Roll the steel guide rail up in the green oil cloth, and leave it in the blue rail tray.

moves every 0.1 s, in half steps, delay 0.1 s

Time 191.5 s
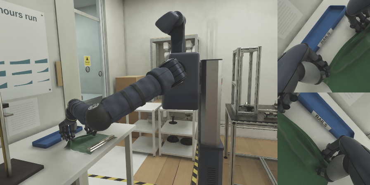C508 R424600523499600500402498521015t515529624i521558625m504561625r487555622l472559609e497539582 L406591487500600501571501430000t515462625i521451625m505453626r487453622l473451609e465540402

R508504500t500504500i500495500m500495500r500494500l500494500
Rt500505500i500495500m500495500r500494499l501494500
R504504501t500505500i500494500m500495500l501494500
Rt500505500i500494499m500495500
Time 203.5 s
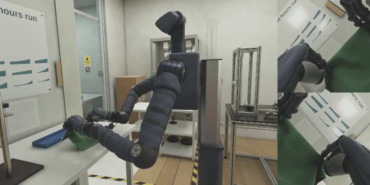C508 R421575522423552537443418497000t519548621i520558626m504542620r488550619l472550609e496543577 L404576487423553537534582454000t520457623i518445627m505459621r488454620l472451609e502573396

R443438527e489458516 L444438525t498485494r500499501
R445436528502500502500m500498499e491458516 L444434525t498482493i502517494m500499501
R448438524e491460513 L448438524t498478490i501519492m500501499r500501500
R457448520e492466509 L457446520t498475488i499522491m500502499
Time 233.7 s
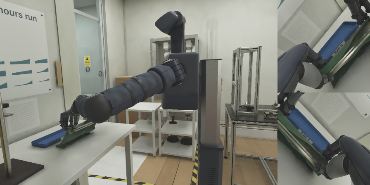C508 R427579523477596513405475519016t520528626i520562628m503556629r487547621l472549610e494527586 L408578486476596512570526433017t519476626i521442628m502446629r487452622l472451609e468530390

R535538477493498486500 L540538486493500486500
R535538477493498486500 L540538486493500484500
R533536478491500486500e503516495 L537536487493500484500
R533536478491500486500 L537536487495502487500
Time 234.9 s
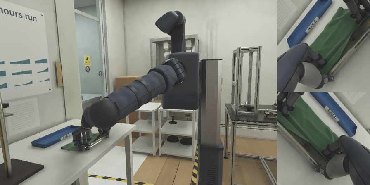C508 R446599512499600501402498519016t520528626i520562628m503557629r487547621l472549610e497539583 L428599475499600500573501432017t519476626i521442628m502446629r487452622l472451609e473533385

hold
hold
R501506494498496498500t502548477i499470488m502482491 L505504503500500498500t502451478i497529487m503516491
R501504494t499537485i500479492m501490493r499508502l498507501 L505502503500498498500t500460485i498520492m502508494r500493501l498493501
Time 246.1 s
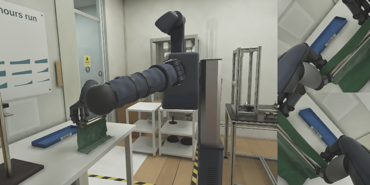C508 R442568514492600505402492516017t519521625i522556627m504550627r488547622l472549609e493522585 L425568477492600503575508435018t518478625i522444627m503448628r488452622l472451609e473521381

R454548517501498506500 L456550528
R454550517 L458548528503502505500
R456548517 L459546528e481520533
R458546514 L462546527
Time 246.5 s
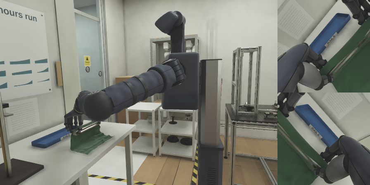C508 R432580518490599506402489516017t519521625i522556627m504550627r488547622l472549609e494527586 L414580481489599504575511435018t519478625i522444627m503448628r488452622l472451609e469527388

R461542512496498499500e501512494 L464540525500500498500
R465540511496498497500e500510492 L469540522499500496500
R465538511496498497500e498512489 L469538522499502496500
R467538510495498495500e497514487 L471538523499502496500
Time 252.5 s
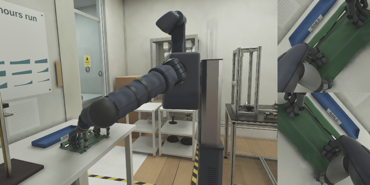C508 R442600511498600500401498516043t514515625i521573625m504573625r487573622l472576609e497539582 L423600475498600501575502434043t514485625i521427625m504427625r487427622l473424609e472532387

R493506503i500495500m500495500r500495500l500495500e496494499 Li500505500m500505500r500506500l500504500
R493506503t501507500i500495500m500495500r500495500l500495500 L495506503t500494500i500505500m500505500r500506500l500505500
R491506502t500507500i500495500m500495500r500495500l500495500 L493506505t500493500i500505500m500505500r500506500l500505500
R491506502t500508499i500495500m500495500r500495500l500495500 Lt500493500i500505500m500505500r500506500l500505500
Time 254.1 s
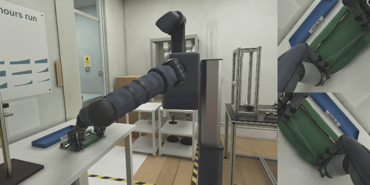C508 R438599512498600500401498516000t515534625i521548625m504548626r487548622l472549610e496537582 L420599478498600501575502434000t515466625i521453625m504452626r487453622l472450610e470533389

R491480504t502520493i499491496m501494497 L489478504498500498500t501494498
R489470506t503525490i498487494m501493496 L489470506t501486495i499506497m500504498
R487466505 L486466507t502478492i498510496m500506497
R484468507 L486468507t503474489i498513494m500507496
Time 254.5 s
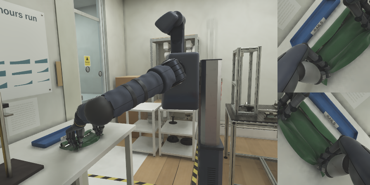C508 R437596513500600500401500516000t515536625i520550625m504548626r487547622l472549610e495535582 L418596478500600500575500434000t515464625i521452625m504452626r487453622l472451609e469531390

R489480506 L489480506t503474490
Lt503475490
hold
hold
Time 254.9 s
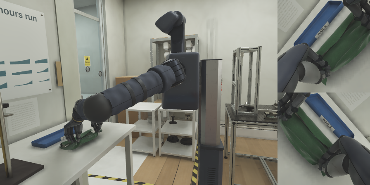C508 R435591514500600500401500516000t514537625i517550625m504548626r487547622l472549610e494533583 L416591480500600500575500434000t515461625i523451625m503454625r487453622l472451609e467530391

hold
R493490505498500498500 L495492503
R483478511 L486482507498500498500
R474468517499500496500e494474507 L475472511499500496500
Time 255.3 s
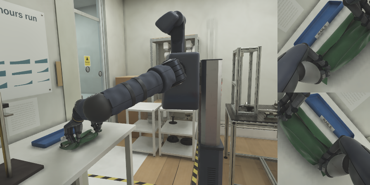C508 R434591515500600500401500516000t514537625i517550625m504548626r487547622l472549610e494533583 L416591480500600500575500434000t515461625i523451625m503454625r487453622l472451609e467529391

R469466520497500495500e494470507 L470468516497500495500e479478524
R463466523497500495500 L466472518497500495500
R461472523495500493500 L461476519497500493500
R456478524496500491500 L459484520496500491500
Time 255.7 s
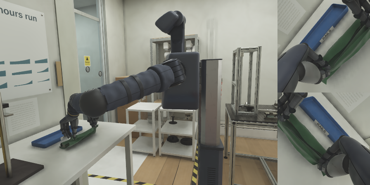C508 R428584519503600498401504516000t514537625i517550625m504548626r487547622l472549610e493527584 L410585483504600498575496434000t515461625i523451625m503454625r487453622l472451609e463526397

R454486525496500491500 L457488520496500491500
R454496527496500491500 L457498520496500491500
R456506526496500491500 L457504520494500491500
R457514522494500489500 L459510520494500491500
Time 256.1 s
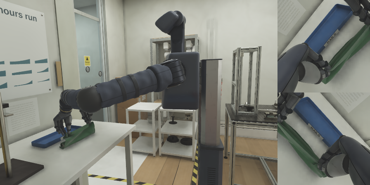C508 R418581524511599495402511516000t514537625i517550625m504547626r487547622l472549610e492525583 L401582487511599495574489434000t515461625i523451625m503454625r487453622l472451609e458525407

R461522521494500489500 L464516517496500491500
R468526518496500491500 L471524514496500491500
R472530515495500493500 L475528511496500491500
R480532510497500493500 L480528508495500493500
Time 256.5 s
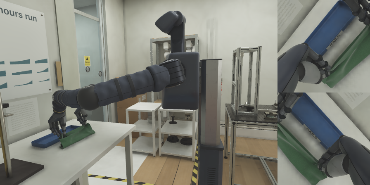C508 R410585528519598491403520515000t514537625i517550625m504547626r487547622l472549610e490526578 L393586491519598492573480434000t515461625i523451625m503454625r487453622l472451609e454526419

R484532509497500493500 L486528507495500493500
R486528507497500495500 L489524506497500495500
R491522506499502496500 L493520505498500498500
R495512503 L496510501
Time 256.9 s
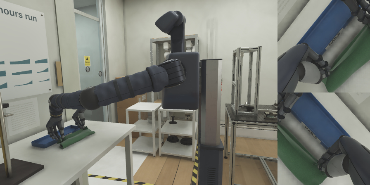C508 R406591530524597489404525515000t514537625i517550625m504547626r487547622l472549610e488529572 L390591492524596489572475435000t515461625i523451625m503454625r487453622l472451609e453528429

R500502500500500500500
hold
hold
hold
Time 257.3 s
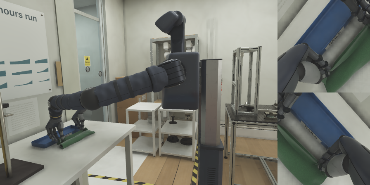C508 R406593530525596488405527515000t514537625i517550625m504547626r487547622l472549610e488530571 L389593493525596488571474435000t515461625i523451625m503454625r487453622l472451609e453528430

hold
R495500503505500507500 L500500500503500507500
R493500503507500514500e503496513 L500500500505500513500
R493498503509500518500 L500500498507500516500e503498464
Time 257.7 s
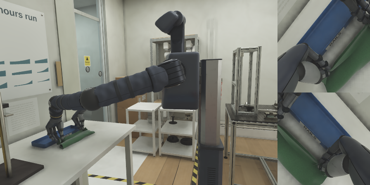C508 R405593531522597490404523515000t514537625i517550625m504547626r487547622l472549610e488530571 L389593493521597490572477435000t515461625i523451625m503454625r487453622l472451609e454529429

R495498503507500516500 L500500498509500516500
R497500504504500509500 L502498500
hold
hold
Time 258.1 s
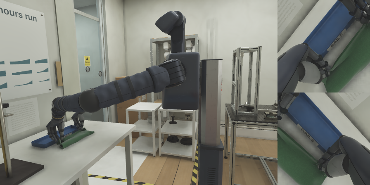C508 R403593531512599494402513516000t514537625i517550625m504547626r487547622l472549610e489529574 L389593493513599494574487434000t515461625i523451625m503454625r487453622l472451609e454529422

hold
hold
R502498500500500502500t502518493i503490496m500498498r500504500l499503500 L500500500502500502500t502482492i497509496m501501498r500496500l499497501
R502498500501500504500t501501498i503504500m499513500r499515502l497513502 L500498500501500504500t501500498i499493501m500486501r499486501l497487502
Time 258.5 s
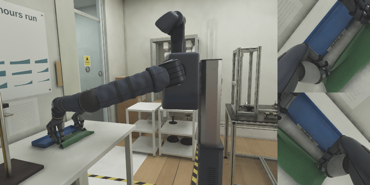C508 R403593531512599494402513516000t515537625i517550625m504547626r487547622l472549610e489529574 L389593493513599494574487434000t515461625i523451625m503454625r487453622l472451610e454529422

R502498500503500507500t500482500i503524501m500526501r499526502l499526501 L500498500503500507500t500519500i500476501m499472501r499470502l499475501
R500498500505500507500t499475500i501525500m500528501r500524500l501526499 L500496500505500507500t500525501i499475501m500471501r499472500l501477500
R500496498505500507500m500517500r501515498 L500496502505500507500t500522501i498482499m501481500r501484498l502485499
R500492498504500509500t500490500i500510499m500508499r501509498l502509498 L498492502504500509500i499490499r501494498l502492498
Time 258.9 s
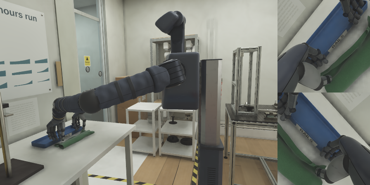C508 R403593532508600496402509516032t515524624i521570626m504571626r487571624l471573611e490530575 L389593493508600496574491434031t515476625i522431627m502428626r486426623l471428611e455529420

R500490498502500509500 L498492502504500509500t500503500i500495499l501494498
R500490500502500509500 L498490502502500509500
R500490500503500507500 L495488503503500507500
R500488502503500505500 L496486501503500505500
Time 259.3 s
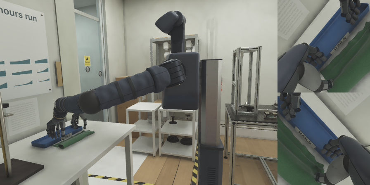C508 R403591532501600499401501517051t515514624i521579625m504579625r487580622l473582609e490529577 L388591493501600499575498434050t515486625i521421625m504420626r487420621l472418609e456529417

R500484500 L498484500
R502482500 L502482498
R502482498e497484504 L504484499
R502484498 L506486499
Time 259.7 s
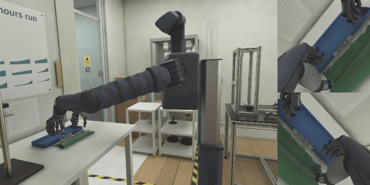C508 R403587532500600500401500517051t515514624i521579625m504579625r487580622l473582609e490528578 L387587493500600500575500434050t515486625i521421625m504420626r487420621l472418609e456528416

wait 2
L500500500
hold
R502500498t500497500i500504500m500504500r500503500l500504500 L502500498t500503500i500497500m500497500r500497500l500497500
R514500493r500504500 L513500497t500504500i500496500m500496500r500496500l500498500
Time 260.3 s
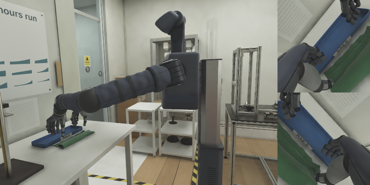C508 R403586532500600500401500517051t515514624i521580625m504579625r487580622l473582609e490526579 L388586493500600500575500434050t515486625i521421625m504420626r487420621l472418609e456527415

R525502487t500497500r500503500l500502500 L526504493500500502500l500498500
R539506481502500502500 L539506488l500498500
R545508479 L544510486502500502500
R541518480502500502500 L535520489502500502500
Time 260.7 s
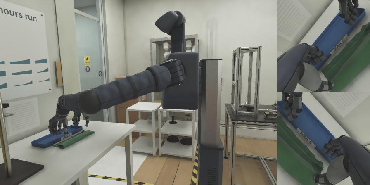C508 R407586530500600500401500517058t515511624i521583625m504583625r487584622l472586609e491527581 L391586492499600500575501434057t515489625i521417625m504417626r487417621l472415609e457528410

R529528486 L524530493502500502500
R516536493500500502500 L513536497
R507536497 L504536499
R502534498502500500500e501510494 L502532500
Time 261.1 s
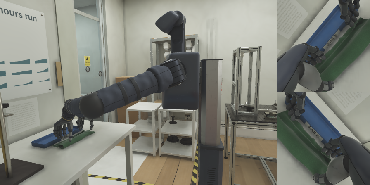C508 R415592526497600501401497517058t515510624i521583625m504583625r487584622l472586609e493531582 L398592490497600501575503434058t515489625i521417625m504417626r487417621l472414609e460531406

R502530498 L502526498500500502500
R500520500 L502520498
R500516500 L500514500
R500508500 L500508502
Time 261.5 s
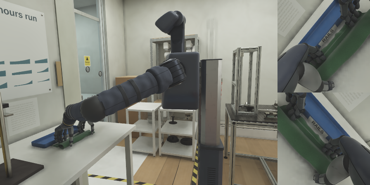C508 R415598526497600502401497517058t515510624i521583625m504583625r487584622l472586609e493533581 L399598490497600501575503434058t515489625i521417625m504417626r487417621l472414609e461534407

hold
L500500500
hold
Rt500505500i500496500m500496500r500496500l500494500 Lt500496500i500504500m500505500r500504500l500505500
R500502500t500506500i500495500m500495500r500495500l500493500 L500500500500500498500t500495500i500505500r500505500l500506500e496492501
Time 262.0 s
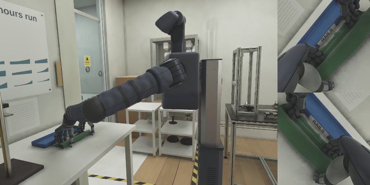C508 R415599526497600502401497517058t515510624i521583625m504583625r487584622l472585609e493534580 L399599490497600501575503434057t515489625i521417625m504417626r487417621l472414609e461534407

Ri500495500m500495500r500495500l500494500 L500500500499500496500i500505500m500506500r500505500l500506500
Rt500504500i500495500m500495500r500495500l500494500 Lt500496500i500505500m500506500r500505500l500506500
Rt500504500i500495500m500495500r500495500l500494500 Lt500496500i500505500m500506500r500505500l500506500
Rt500504500i500495500m500495500r500495500l500494500 Lt500496500i500505500m500506500r500505500l500506500
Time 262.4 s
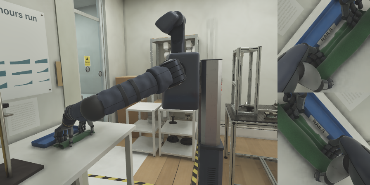C508 R415599526497600502401497517045t515516624i521576625m504576625r487577622l472576609e493534580 L399599490498600501575502434045t515484625i521424625m504425626r487424622l472423609e460533408

Rt500504500i500495500m500495500r500495500l500494500 Lt500495500i500505500m500506500r500505500l500506500
Rt500504500i500495500m500495500r500495500l500495500 Lt500495500i500505500m500506500r500505500l500506500
Rt500505500i500495500m500495500r500495500l500495500 Lt500495500i500505500m500506500r500505500l500505500
Rt500505500i500495500m500495500r500495500l500495500 Lt500494500i500506500m500506500r500505500l500505500
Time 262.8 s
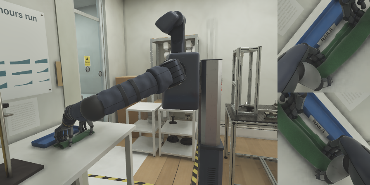C508 R415599526497600502401497517035t515520624i521570625m504569625r488570622l472569609e493534580 L399599490498600501575502434033t515478625i521429626m504432626r487430622l472431609e460533408

Rt500505500i500495500m500495500r500495500l500495500 Lt500494500i500506500m500507500r500505500l500505500
Rt500505500i500495500m500495500r500495500l500495500 Lt500494499i500506499m500507499r500505500l500505500
Rt500506500i500494500m500495500r500495500l500496500 Lt500493499i500507499m500507499r500505500l500505500
Rt500506500i500494500m500495500r500495500l500495500 Lt500497499i500507499m500507499r500505500l500505500
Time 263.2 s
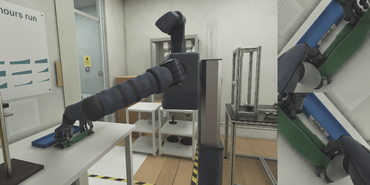C508 R415599526497600502401497517025t515524625i521566626m504563626r488564622l472562609e493534580 L399599490498600501575502434025t515475625i521433626m503438626r487437622l472437609e460533408

Rt500507499i500492499m500494499r500495500l500496500 L500502500t500496499i500502499m501502499r500506500
Rt500503499i500497499m500494499r500495500l500495500 Lt501479495i499510497m501506497r500505500l501503500
Rm500493499r500495500l501495500 Lt503464487i499517494m501510495
Rm500493499r500495500l501495500 Lt505455479i499524491m501513494
